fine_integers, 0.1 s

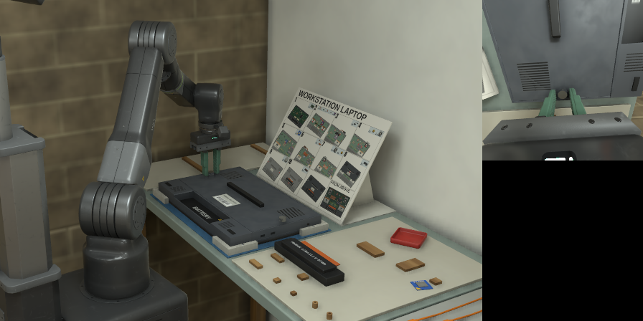R 561 344 53, 0 0 -100, -100 10 0, 26. Base. Camera -621 -1328 827, 58 74 -34, 79 -61 1
56123,34392,5276,-21069,23287,-46,2631,0,0,0

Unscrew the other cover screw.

56165,34405,5272,-14341,27979,77,2631,10,5,2
